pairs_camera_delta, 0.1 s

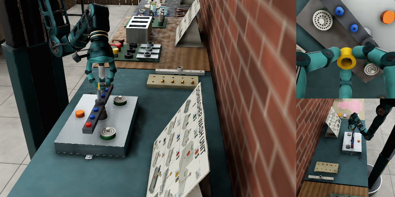R -164 -50 1079, -3 89 46, -20 -46 87, 22, tips 0 -17 152, 17 10 152, -18 10 152. Base. Camera 1504, 0 -87 -49

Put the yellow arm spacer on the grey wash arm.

position x=-17 y=-29 z=+30 rotation rx=+1.2 ry=+2.0 rz=-0.4 grip=-15 thumb thumb_x=+0 thumb_y=+15 thumb_z=-7 index index_x=-20 index_y=-11 index_z=-11 middle middle_x=+20 middle_y=-12 middle_z=-12 | base forward=+0 left=+0 turn_left=+0.0
